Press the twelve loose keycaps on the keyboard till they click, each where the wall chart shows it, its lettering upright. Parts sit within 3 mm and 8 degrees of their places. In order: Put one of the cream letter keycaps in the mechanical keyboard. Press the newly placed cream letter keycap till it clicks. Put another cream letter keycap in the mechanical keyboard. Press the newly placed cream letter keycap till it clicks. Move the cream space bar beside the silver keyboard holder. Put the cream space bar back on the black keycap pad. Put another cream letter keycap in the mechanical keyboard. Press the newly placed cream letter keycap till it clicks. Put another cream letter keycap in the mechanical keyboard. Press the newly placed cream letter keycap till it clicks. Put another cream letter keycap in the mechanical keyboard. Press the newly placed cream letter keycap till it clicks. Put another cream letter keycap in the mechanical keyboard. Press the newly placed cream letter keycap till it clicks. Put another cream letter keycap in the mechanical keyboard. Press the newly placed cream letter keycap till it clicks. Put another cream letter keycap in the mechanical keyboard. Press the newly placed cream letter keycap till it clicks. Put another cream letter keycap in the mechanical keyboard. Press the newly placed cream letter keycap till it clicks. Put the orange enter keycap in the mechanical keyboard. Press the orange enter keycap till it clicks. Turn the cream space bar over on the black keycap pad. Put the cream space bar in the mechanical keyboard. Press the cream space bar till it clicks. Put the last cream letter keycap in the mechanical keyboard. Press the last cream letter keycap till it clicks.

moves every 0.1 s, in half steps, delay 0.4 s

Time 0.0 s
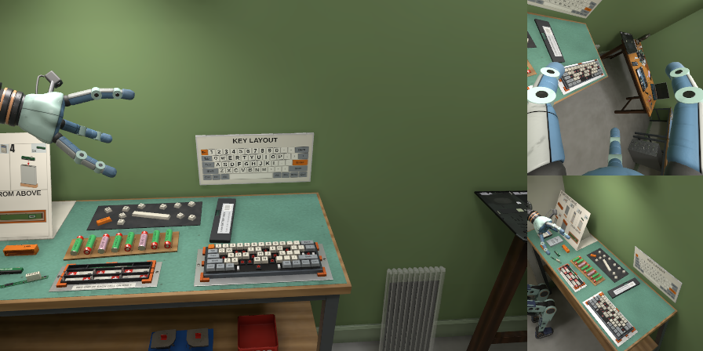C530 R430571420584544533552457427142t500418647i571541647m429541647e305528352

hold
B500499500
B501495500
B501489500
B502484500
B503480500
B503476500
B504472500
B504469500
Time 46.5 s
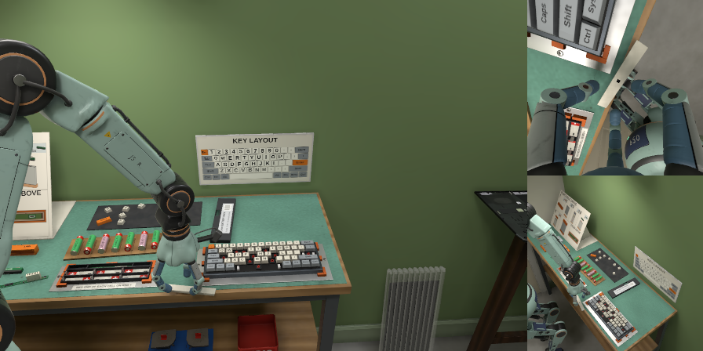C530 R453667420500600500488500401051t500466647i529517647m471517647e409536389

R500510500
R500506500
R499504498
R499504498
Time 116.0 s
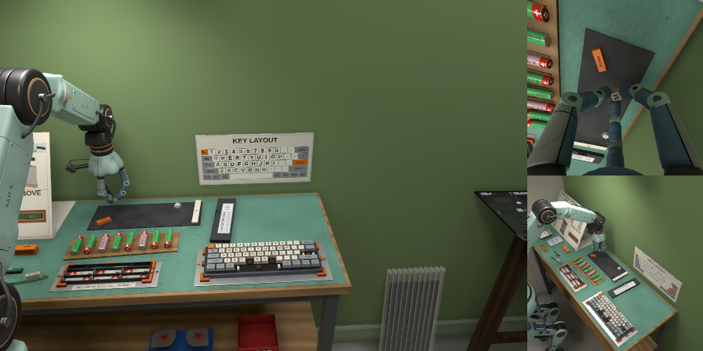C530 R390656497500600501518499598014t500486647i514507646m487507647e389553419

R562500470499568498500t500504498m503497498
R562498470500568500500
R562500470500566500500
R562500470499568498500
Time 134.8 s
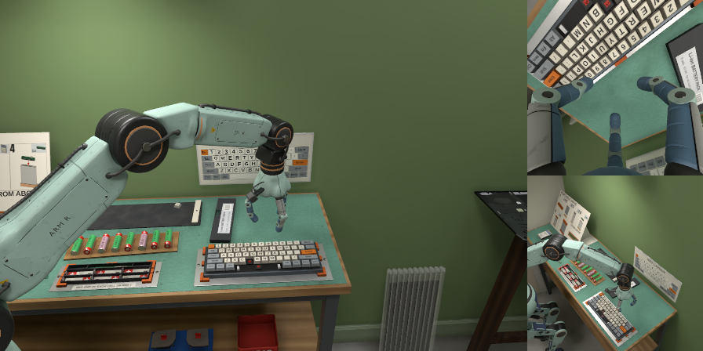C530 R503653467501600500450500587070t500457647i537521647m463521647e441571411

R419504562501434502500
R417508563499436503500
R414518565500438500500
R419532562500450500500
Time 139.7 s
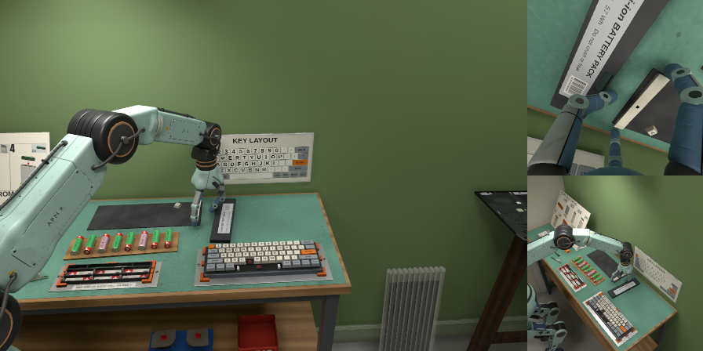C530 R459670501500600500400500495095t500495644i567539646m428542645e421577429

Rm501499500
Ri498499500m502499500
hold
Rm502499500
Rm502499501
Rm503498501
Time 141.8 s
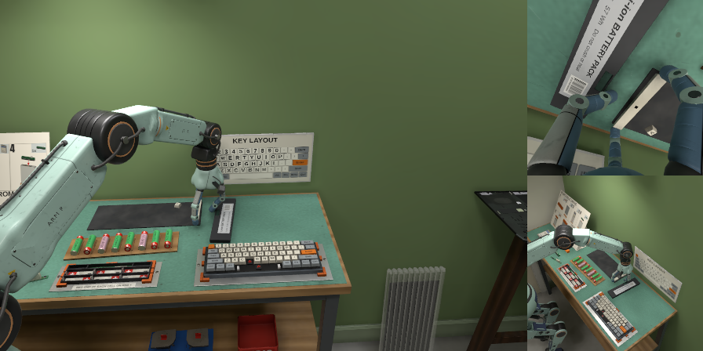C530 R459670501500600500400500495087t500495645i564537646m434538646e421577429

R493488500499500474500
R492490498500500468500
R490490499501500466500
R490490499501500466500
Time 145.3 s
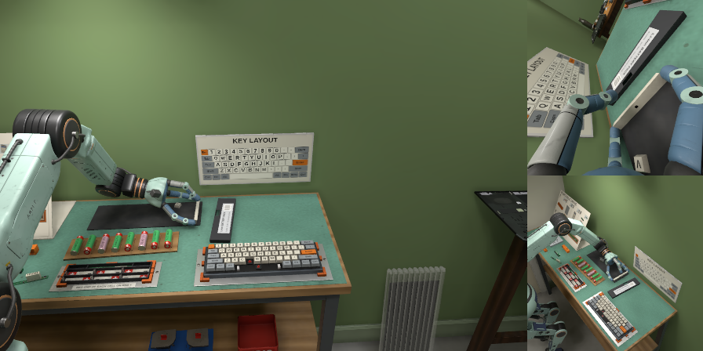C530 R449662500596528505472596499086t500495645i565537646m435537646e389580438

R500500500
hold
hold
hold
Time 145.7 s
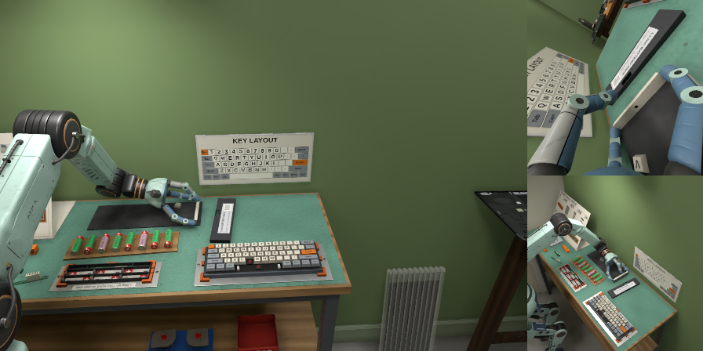C530 R449662500596528505472596499086t500495645i565536646m435537646e389581438

hold
hold
Ri498499501m502499501
hold
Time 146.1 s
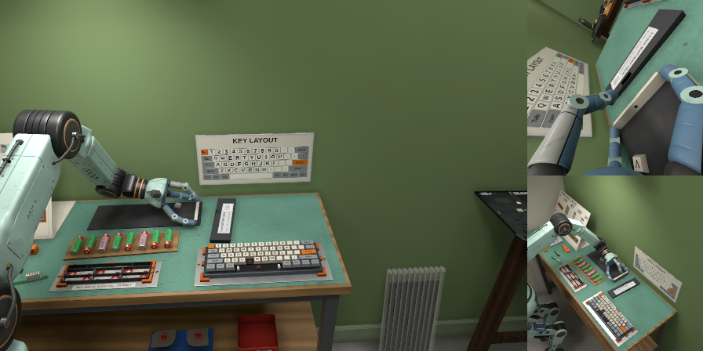C530 R449662500596528505472596499086t500495645i565536646m435537646e389581438

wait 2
Ri497501501m503500501
hold
Ri496502501m503501501
hold
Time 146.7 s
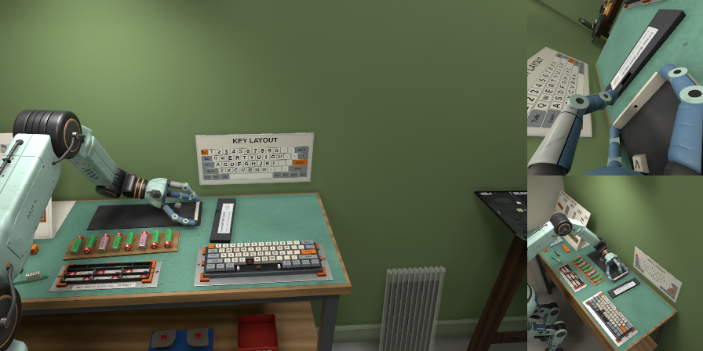C530 R449662500596528505472596499087t500495645i565535646m435536646e389581438

hold
Ri505503500m496503500
Ri504502500m497502500
Ri505502500m497502500
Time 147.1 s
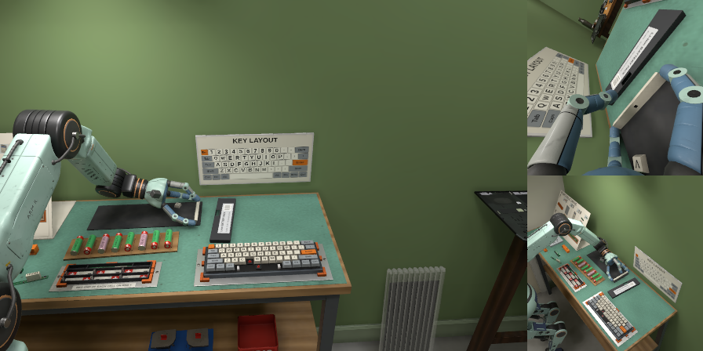C530 R449662500596528505472596499087t500495645i565536647m435537646e389581438

Ri505503499m495503499
Ri504503499
hold
hold
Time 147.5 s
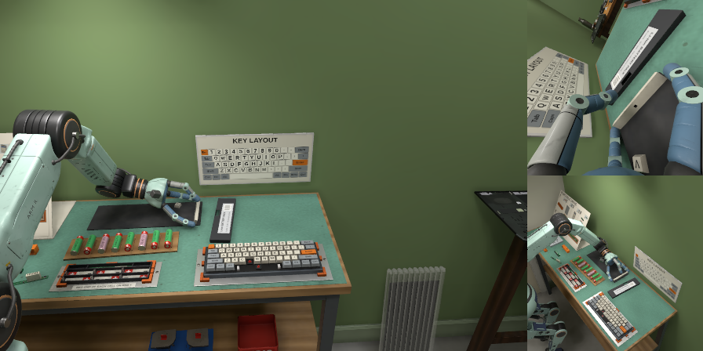C530 R449662500596528505472596499093t500495645i569539647m432539646e389581438

R503496501500500507500
R504494499500500514500
R507492500500500522500
R512494499497500528500
R512494499497500531500
R512496499499500534500
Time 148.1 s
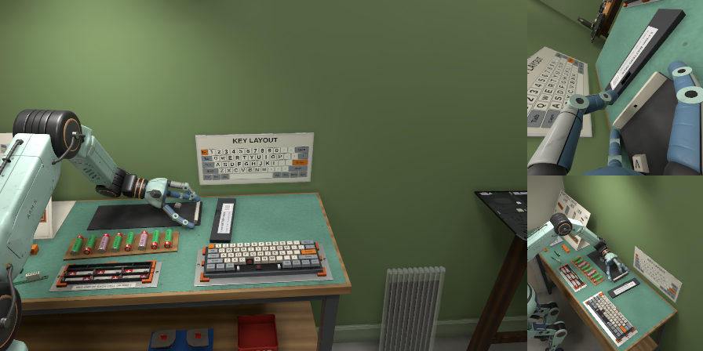C530 R449662500595530505470595499100t500495644i573542646m427542645e389580438

R513498501499500534500
R513500501497500536500
R511500502499500537500
R510502501499502537500
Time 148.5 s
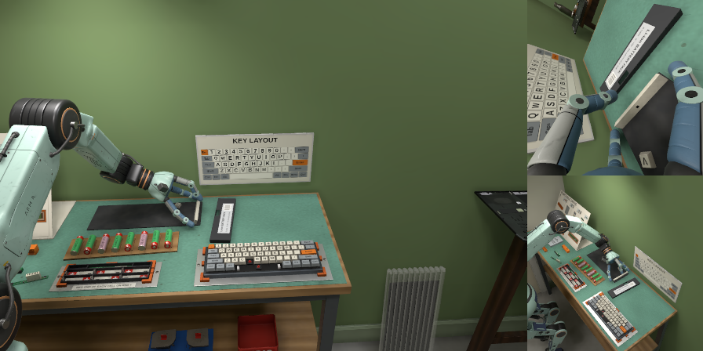C530 R451661500588548504452588497100t500496644i573542646m427542645e392572434

R510504501497500536500
R507506500497500536500
R507506500500500536500
R507506500499500534500
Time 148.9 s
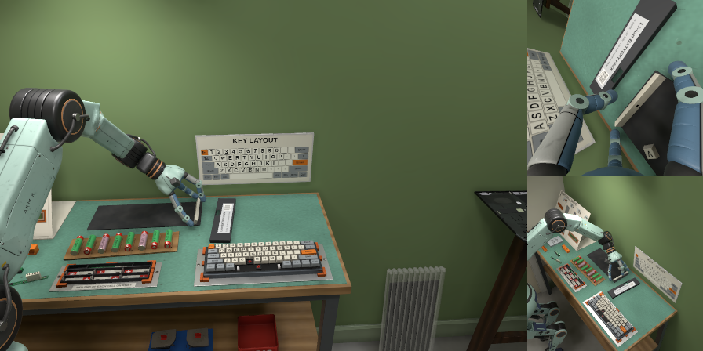C530 R453662500572569504431572496100t500496644i573542646m427542645e397566429

R506508501497500536500
R504510502497500536500
R504510499499500534500
R503512498499500534500
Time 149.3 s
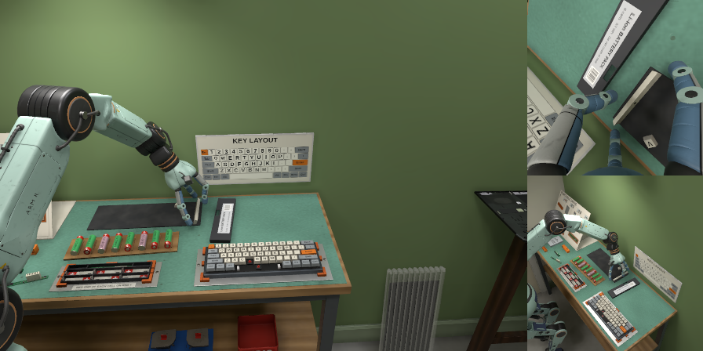C530 R454663500551586503414551496100t500496644i573542646m427542645e403564427

R502512499499500534500
R500512500500500532500
R498512501498500526500
R497512499498500518500
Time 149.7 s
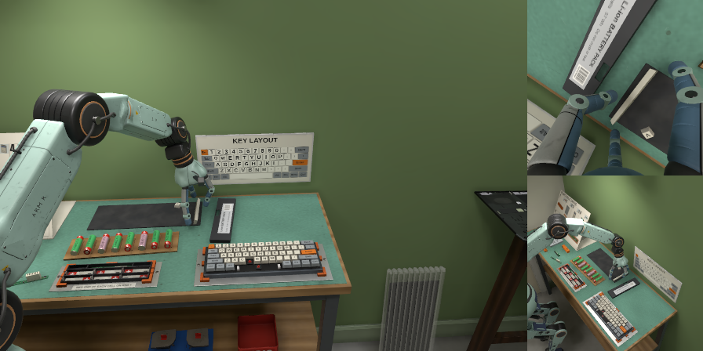C530 R455665500527596501404527495100t500496644i573542646m427542645e410567427

R493508500499500510500
R492504498
R490502499
R488500501
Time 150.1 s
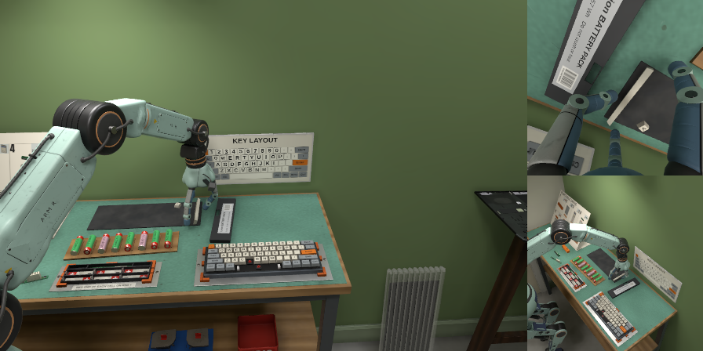C530 R454668500504600500400504494100t500496644i573542646m427542645e417572428

R488498501
R487496499
R487496499
R487496499
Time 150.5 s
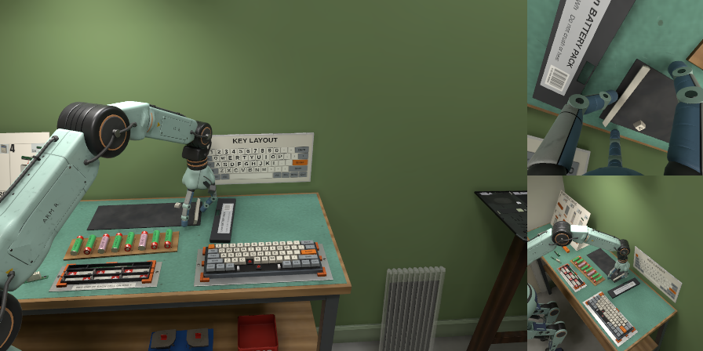C530 R452669500500600500400500494100t500496644i573542646m427542645e417573428

R487496499
R487494499
R490492499
R494492499
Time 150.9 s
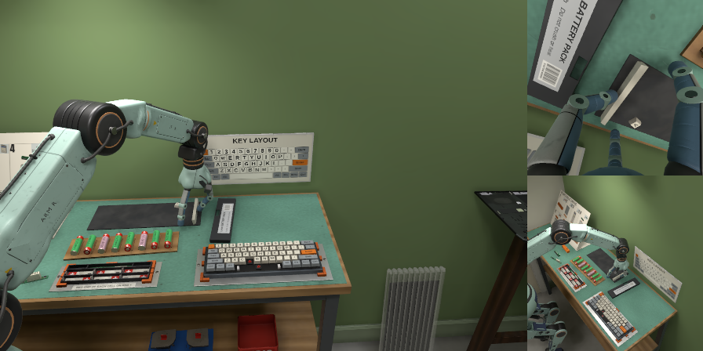C530 R449669500500600500400500495100t500496644i573542646m427542645e416572428

R497494499
R500498500
hold
hold
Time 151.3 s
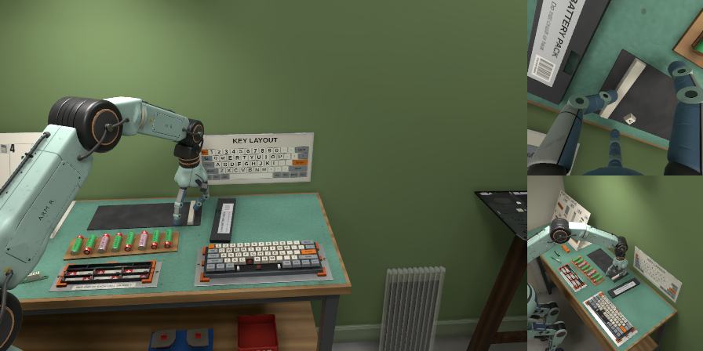C530 R447667500500600500400500494100t500496644i573542646m427542645e414570427

R501486497500510500500t500487502i493496501m508496501
R499474496500522500500t500476502i487493501m513493501
R500478493500534500500i488494501m512493501
R501490490500546500500i490495500m510494500
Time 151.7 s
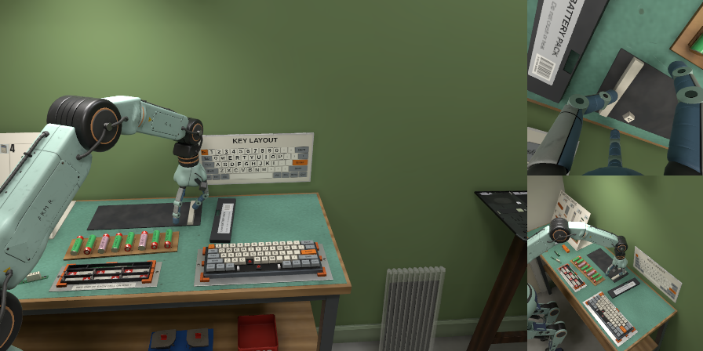C530 R446667500500600500400500494100t500496644i573542646m427542645e414570427

R502496489500550500500i490495500m510494500
R502496492500552500500i490494500m510494500
R500498493500552500500i490494500m510494500
R500500493499550498500i490494500m510494500
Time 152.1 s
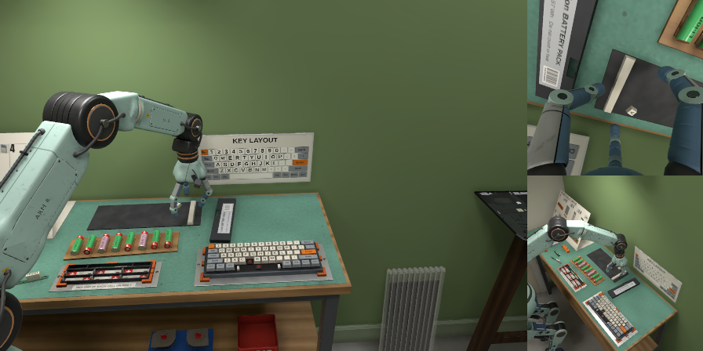C530 R446663499500600500401500514095t500474646i561535647m440535647e414567426

R500500493499550498500i490494500m510494500
R501500494500552500500i490494500m510494500
R501500494500552500500i490494500m510494500
R501500494500550500500i490494500m511494500
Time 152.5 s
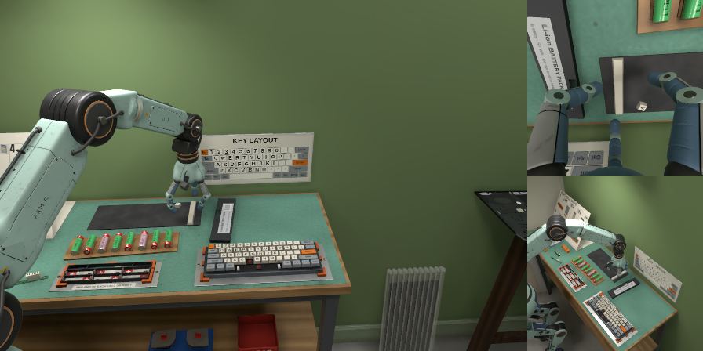C530 R447662497500600500414500552078t500472646i549528647m452528647e414565424

R499500496500550500500i489494500m511494500
R501500497500550500500i489494500m510494500
R499500498500552500500t500507498i492495498m508495498
R500500500500552500500t500500501i496498500m504498500
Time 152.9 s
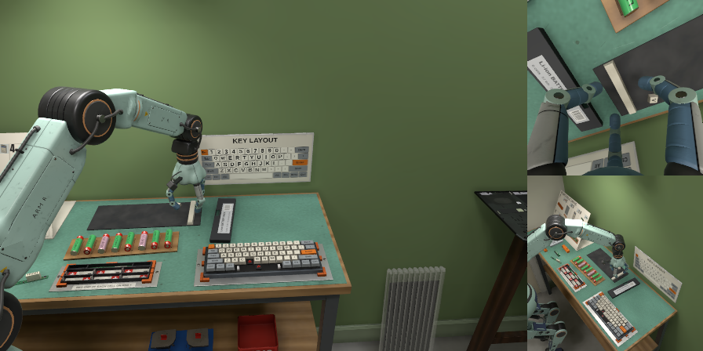C530 R447662495500600500441500581060t500472646i537521647m463521647e413564424

R500500500500552500500t500505498i492495497m508495497
R500500500500552500500t500496501i499500501m500500501
R500500500500552500500
R500500500499550498500t500496501
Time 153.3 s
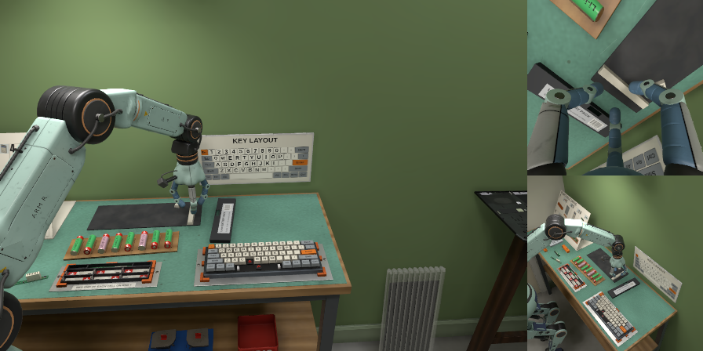C530 R447662495500600500476500597040t500475646i526515646m475514646e413564423

R500500500499550498500
R500502500500550500500i501500500
R500502500500550500500
R500504500500552500500
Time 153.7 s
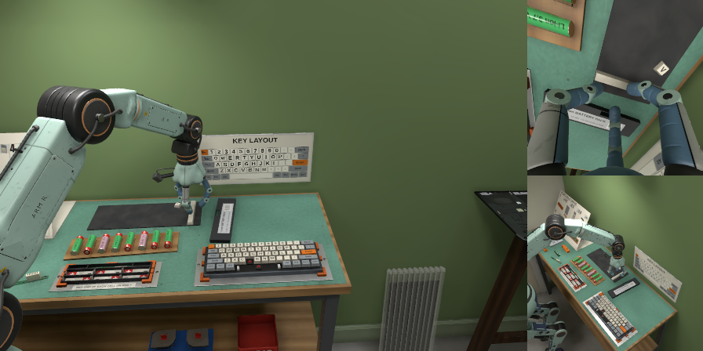C530 R447662495500600500516500599039t500472646i524514647m476513646e413564423

R500504500500552500500
R500504500500550500500
R500504500500552500500
R500504500500552500500
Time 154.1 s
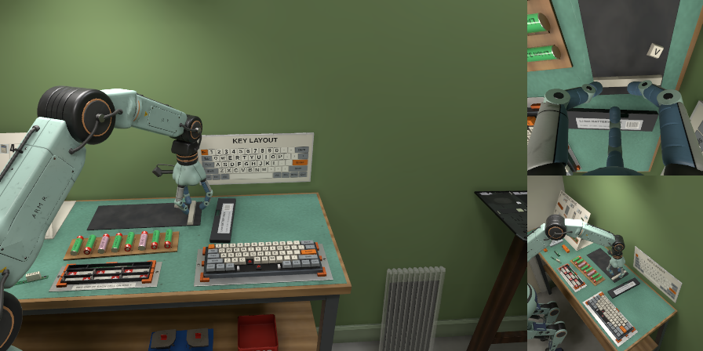C530 R447663495500600500552500585041t500471646i524514647m475514647e413564423

R500504500500552500500
R500504500500550500500
R500506500500550500500
R500508500499548498500
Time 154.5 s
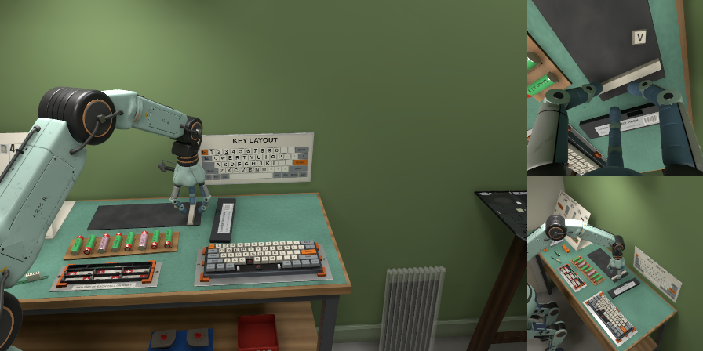C530 R447664495500600500581500558041t500471646i525514647m475514647e414564424

R500512500499538498500
R500512500500526500500
R500508500500514500500
hold
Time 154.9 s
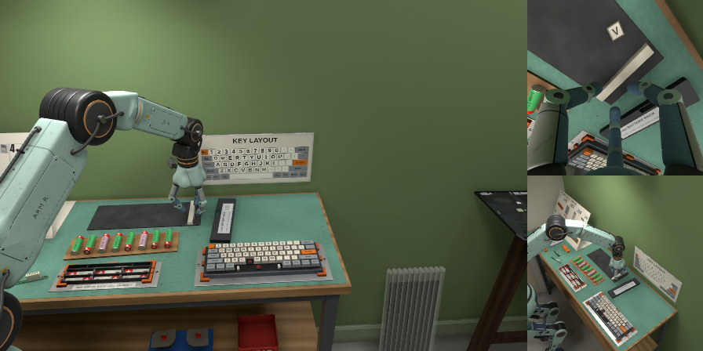C530 R447665495500600500597500523041t500471646i525514647m475514647e414565424

hold
hold
R500508500t500505500i495497500m505498500
R499514498500498500500
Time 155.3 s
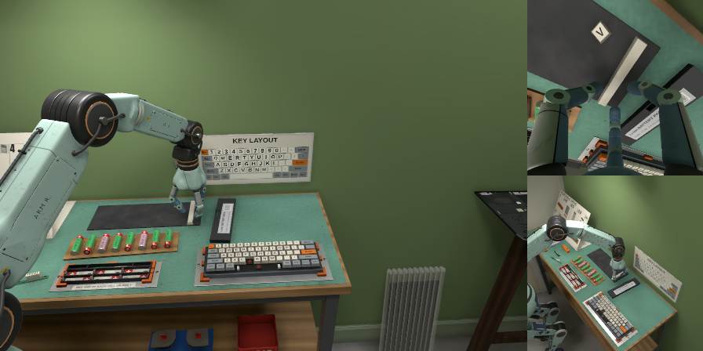C530 R447667495500600499600500506041t500471646i525514647m475514647e414566424

R499514498t500505500i495497500m505497500
R500510500t500505500i495497500m505497500
R500506500t500505500i495497500m505497500
R500504500t500505500i495497500m505497500
Rt500505500i495497500m505497500
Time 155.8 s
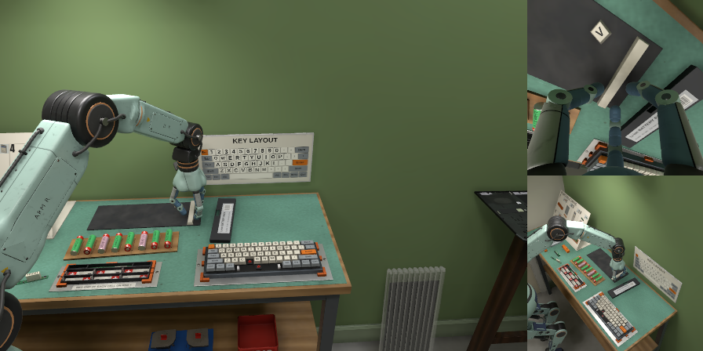C530 R447668495500600499600500507034t500475646i522512647m478513647e414566425

Rt500499500i495497500m505497500
Ri494497499m505497499
Rt500499500i494496499m506496499
Ri494496499m506496499
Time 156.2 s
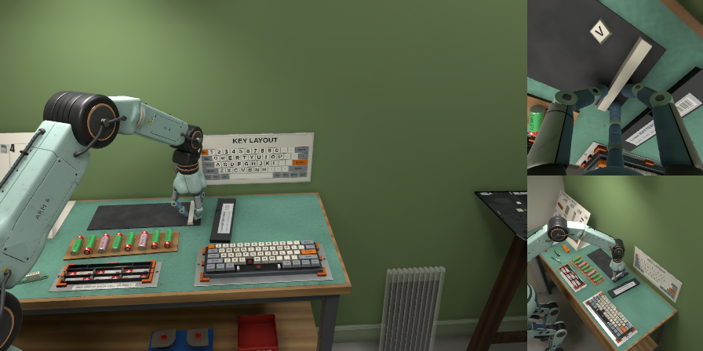C530 R447670495500600500600500507022t500481647i516509647m484509647e414567425

Ri495496499
Ri494496499m506496499
Ri494496499m506496499
Rt500504499i497498498m503498498
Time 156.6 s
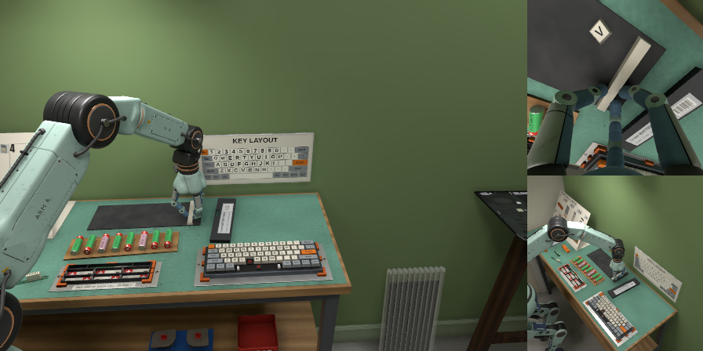C530 R447670495500600500600500507016t500479647i511507647m488507647e414567425

Rt500506497i495496496m505496496
hold
hold
R500482500t500505498
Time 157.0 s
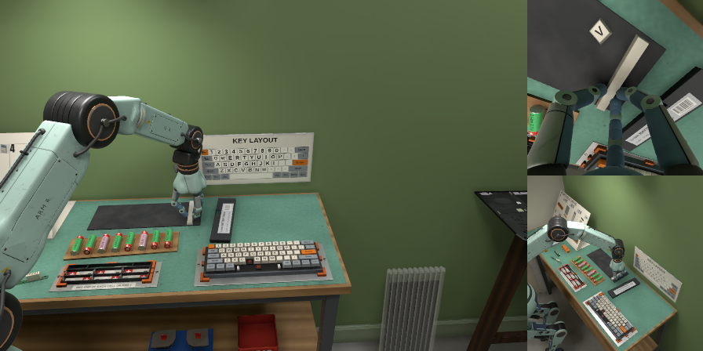C530 R447670495500600500600500507011t500478648i508505648m492506648e414567425

R504460495500502500500
R518440476500512500500
R534434453500526500500
R549442433500546500500
R557464420500562500500
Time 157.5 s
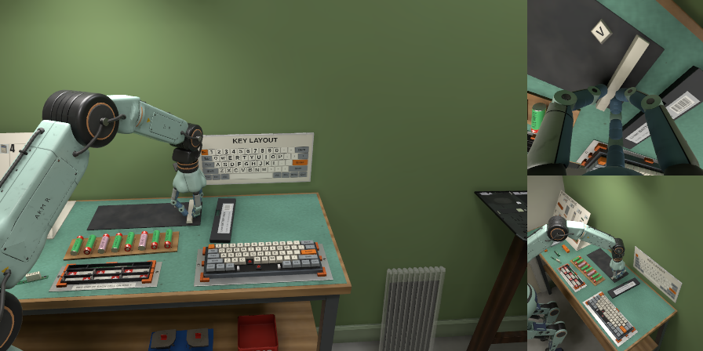C530 R447667495500600500600500507010t500479647i507505647m493505647e414566425

R559482419500568500500
R558490422500568500500
R557494420497570499500
R557498420497570499500
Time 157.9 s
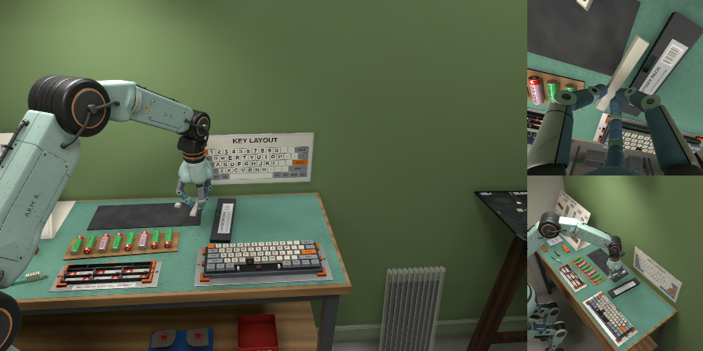C530 R455655483500600500598500480010t500479647i507505647m493505647e415557417

R557500423499568498500
R557502423499568498500
R557504420498568501500
R559508419498566501500
